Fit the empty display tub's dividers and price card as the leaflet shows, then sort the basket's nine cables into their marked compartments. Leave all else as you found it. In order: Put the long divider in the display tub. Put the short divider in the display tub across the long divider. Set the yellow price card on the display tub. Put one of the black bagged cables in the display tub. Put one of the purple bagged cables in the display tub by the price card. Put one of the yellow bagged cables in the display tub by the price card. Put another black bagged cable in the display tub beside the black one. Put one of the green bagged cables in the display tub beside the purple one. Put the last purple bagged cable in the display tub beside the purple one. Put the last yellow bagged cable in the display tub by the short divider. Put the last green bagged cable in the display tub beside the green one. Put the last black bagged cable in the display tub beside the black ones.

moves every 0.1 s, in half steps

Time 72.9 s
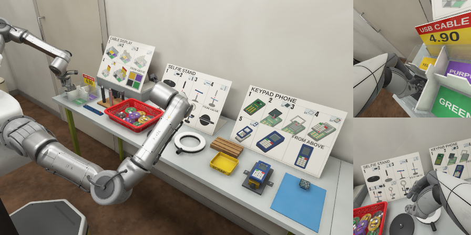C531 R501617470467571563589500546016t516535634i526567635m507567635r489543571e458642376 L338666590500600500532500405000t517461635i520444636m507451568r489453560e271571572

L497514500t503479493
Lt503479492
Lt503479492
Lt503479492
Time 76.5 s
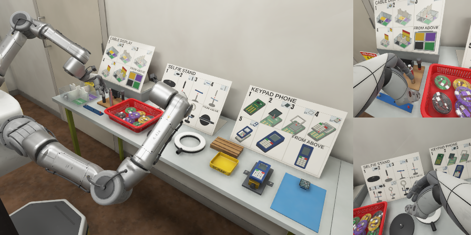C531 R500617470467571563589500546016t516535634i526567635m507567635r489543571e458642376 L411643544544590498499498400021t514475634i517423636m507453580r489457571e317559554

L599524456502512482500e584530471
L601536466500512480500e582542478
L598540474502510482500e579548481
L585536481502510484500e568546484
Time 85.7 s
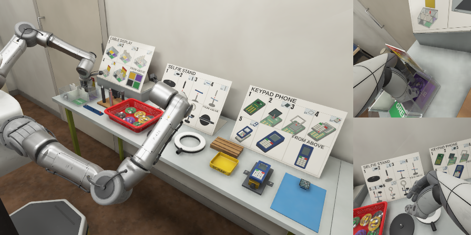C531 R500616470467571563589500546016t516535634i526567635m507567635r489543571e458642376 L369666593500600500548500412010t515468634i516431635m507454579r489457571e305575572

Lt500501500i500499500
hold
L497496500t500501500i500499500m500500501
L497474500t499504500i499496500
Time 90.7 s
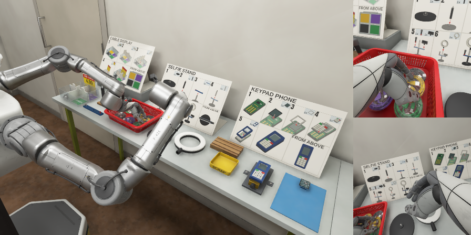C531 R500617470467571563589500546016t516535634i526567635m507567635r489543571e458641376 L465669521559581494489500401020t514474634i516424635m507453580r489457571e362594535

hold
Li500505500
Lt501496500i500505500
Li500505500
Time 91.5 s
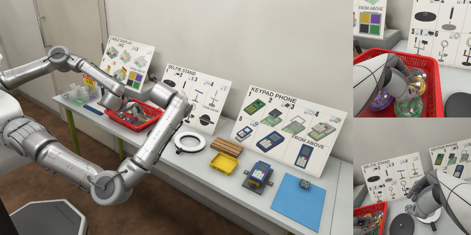C531 R500616470467571563589500546016t516535634i526567635m507567635r489543571e458641376 L465669521559581494489500401008t516468635i517433636m507453580r489457571e362594535

Lt501495500i501508499
Lt501494500i501508500
Lt501494500i500507500
Lt501493499i501509498
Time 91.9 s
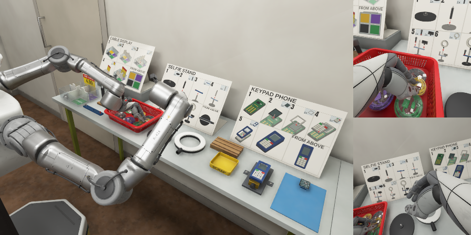C531 R500616470467571563589500546016t516535634i526567635m507567635r489543571e458641376 L465669521559581494489500401001t516463635i517439637m507453580r489457571e362594535

Lt501493499i501510497
Lt501493500
Lt501493500
Lt501494498
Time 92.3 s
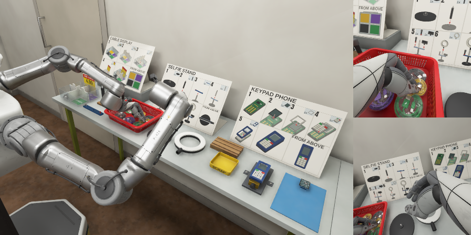C531 R500616470467571563589500546016t516535634i526567635m507567635r489543571e458641376 L465669521559581494489500401000t516461636i518443636m507453580r489457571e362594535

Lt502486495i502512496m500500498r500500498
Lt502480493i503519493m500500496r500500497
Lt503478492i504521491r500500497
Lt502479492m500500497r500500497
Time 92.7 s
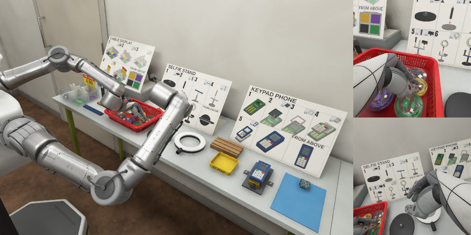C531 R500616470467571563589500546016t516535634i526567635m507567635r489543571e458641376 L465669521559581494489500401000t517460635i521444636m507453577r489457568e362594535

L497496500t502479492m500500497r500500497
L497482500t502479492m500500497r500500497
L494462500t502479493i503520492m500500497r500500497
L483440503t502479493m500500497r500499497
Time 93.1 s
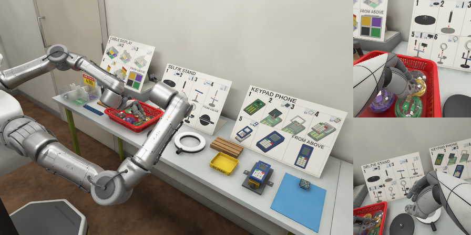C531 R501617470467571563589500546016t516535634i526567635m507567635r489543571e458641376 L465666521559581494489500401000t517460635i518443636m507453573r489457565e361592535

L467428510t502479493m500500497r500499497
L455440514t502479492m500500497
L449460516t502479492m500499497r500499498
L463482511t503479492
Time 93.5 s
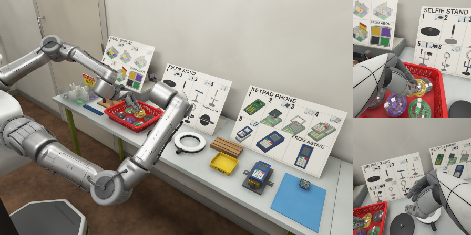C531 R500616470467571563589500546016t516535634i526567635m507567635r489543571e458641376 L456654524559580494489500401000t517460635i520444636m507452569r489455561e354582540

Lt503479492m500499498r500499499
L496498499t503479492m500499499r499498499
Lt503479492
Lt503479492
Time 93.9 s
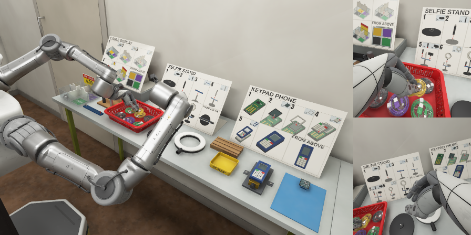C531 R501617470467571563589500546016t516535634i526567635m507567635r489543571e458641376 L455653524559581494489500401000t517460635i520444636m507451567r489453560e353581541

Lt503479492
Lt503479493
L496498499t503479493
Lt503479492
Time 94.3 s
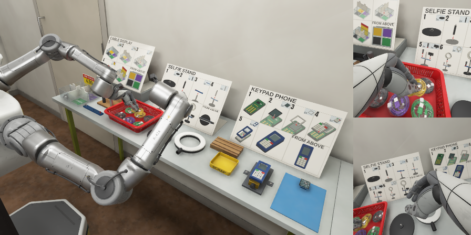C531 R501616470467571563589500546016t516535634i526567635m507567635r489543571e458641376 L455653524559581494489500401000t517459635i520444636m507451567r488453560e353581541

Lt503479492
L497498500t502480492
Lt502480493
Lt502480493
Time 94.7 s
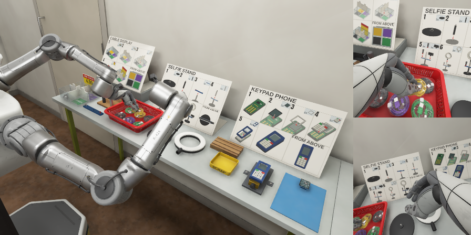C531 R500616470467571563589500546016t516535634i526567635m507567635r489543571e458641376 L455653524559581494489500401000t517459635i520443636m507451567r488453560e352581541

Lt502480493
Lt502480493
Lt502480493
Lt502480493
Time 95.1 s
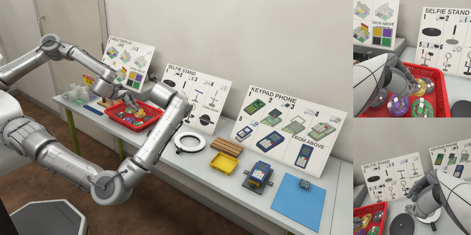C531 R500616470467571563589500546016t516535634i526567635m507567635r489543571e458641376 L455653524559581494489500401000t517459635i520443636m507451567r488453560e352581541

L494498500t502480493
L473492507499498501500t502480493
L445484515499494507500t502480493
L418474522497490511500t502481493
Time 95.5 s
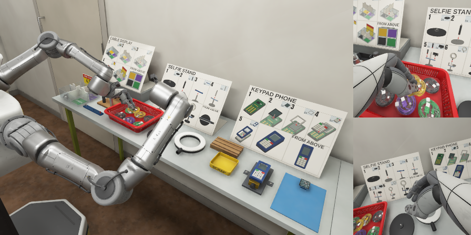C531 R501617470467571563589500546016t516535634i526567635m507567635r489543571e458641376 L450652526557582494491499400000t517458635i520443636m507451567r488453560e349579543

L402472526497488514500t502481493
L394470528497486517500t502481493
L392470530496486518500t502481493
L392472533496486518500t502481493
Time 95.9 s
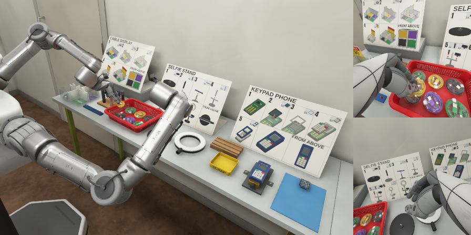C531 R500616470467570563589500546016t516535634i526567635m507567635r489543571e458641376 L426646532548587497501496400000t517458635i520443636m507451567r488453560e337571550

L392474536498488518500t502481493
L393478540497486520500t502481493e433472526
L398482547497486520500t502481493e432478528
L400488555497486520500t502481493e432488530
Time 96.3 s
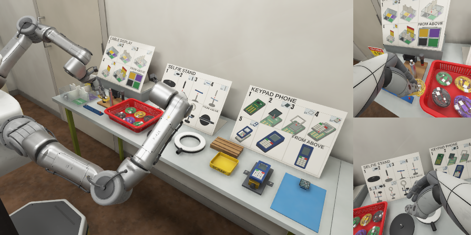C531 R500616470467570563589500546016t516535634i526567635m507567635r489543571e458642376 L405643541538593499511495401000t517458635i520443636m507451567r488453560e322565556

L405492563496486518500t502481493e432496533
L406496567496484518500t502481493
L409498570497484520500t502481493
L407498571497484520500t502481493
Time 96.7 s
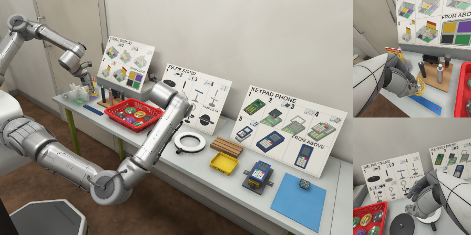C531 R500616470467571563589500546016t516535634i526567635m507567635r489543571e458642376 L386642555526597500522494403000t517457634i520442636m507451567r488453560e306564564

L410498574497486520500t502482493
L414500578497486520500t502482493e436510523
L421502585497486520500t502482493e443512519
L430502591496484518500t502481493e450516518
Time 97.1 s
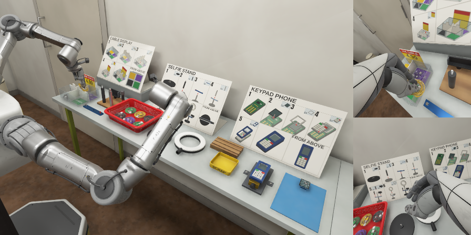C531 R500616470467571563589500546016t516535634i526567635m507567635r489543571e458642376 L369643572513599499532495405000t517459635i520444636m507451567r488453560e292566569

L437504595497486517500t502480493e459520518
L442504598497486517500t502480493e467520518
L445504601498486516500t502480493e476520515
L445506601500486517500t502481493
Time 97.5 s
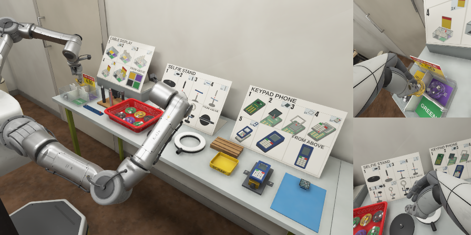C531 R500616470467571563589500546016t516535634i526567635m507567635r489543571e458642376 L357644593502600497542497409000t517458635i520443636m507451567r488453560e283570572

L447512597498488516500t502481493
L458538577498490513500t502480493
L471570551501494507500t502480493
L487588524t502480493
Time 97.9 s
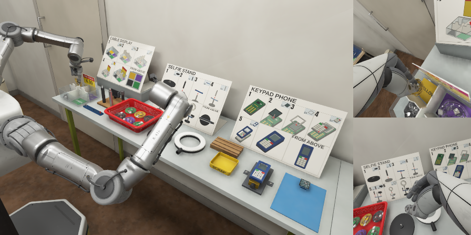C531 R500616470467571563589500546016t516535634i526567635m507567635r489543571e458642376 L349654607494600496548499412000t517458635i520443636m507451567r488453560e282576576

L494584506501500501500t502481493
L497566497t502481493e524524513
L497546497t502481493
L497524500t502480493
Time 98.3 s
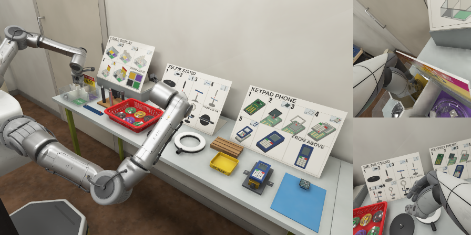C531 R501616470467571563589500546016t516535634i526567635m507567635r489543571e458642376 L349667607494600496547500412000t517458635i520443636m507451567r488453560e285581579

Lt502480493
Lt502480493
Lt502480493
Lt502480493
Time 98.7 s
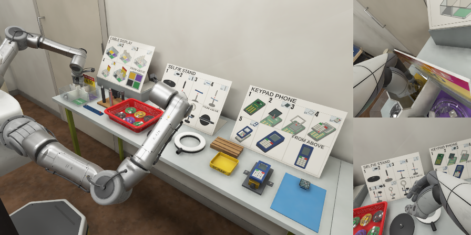C531 R500616470467571563589500546016t516535634i526567635m507567635r489543571e458642376 L349667607494600496547500412000t517459635i520443636m507451567r488453560e285582580

Lt502480493
Lt502480492
L499500499t502480492
Lt502480493
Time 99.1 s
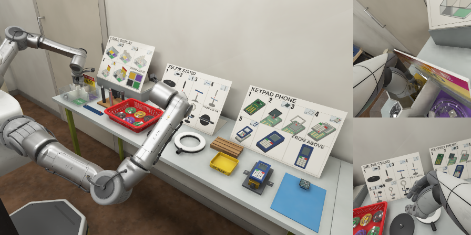C531 R500616470467571563589500546016t516535634i526567635m507567635r489543571e458642376 L349667607494600496547500412000t517459635i520444636m507451567r488453560e285582580

Lt502480493
Lt502480493
Lt502480493
L497498500t502482493i501518492m500500501r500501501
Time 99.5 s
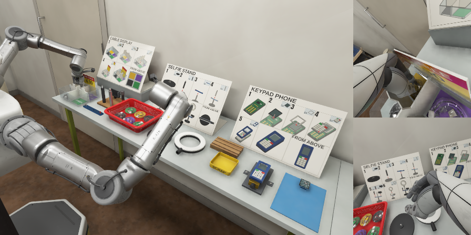C531 R500616470467571563589500546016t516535634i526567635m507567635r489543571e458642376 L349667607494600496547500412000t517459635i520444636m507451567r488453560e285582580

L497496500t500492497i499507497m500501505r501502504
Lt499504499i497490500m500502508r500501507
L499496499t498510500i496485501m500500507r500502509
Lt498511500i497486500m500500507r500502507
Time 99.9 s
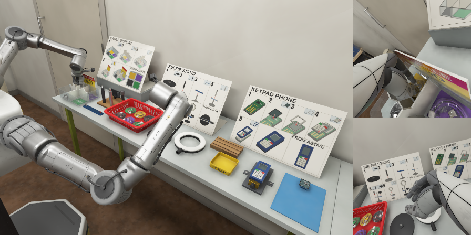C531 R500616470467571563589500546016t516535634i526567635m507567635r489543571e458642376 L350667607494600496547500412006t516465634i517433636m507452576r489456569e285582580

Lt499507500i498494499m500500502
Lt500502500m500500502
Lm500500502
hold
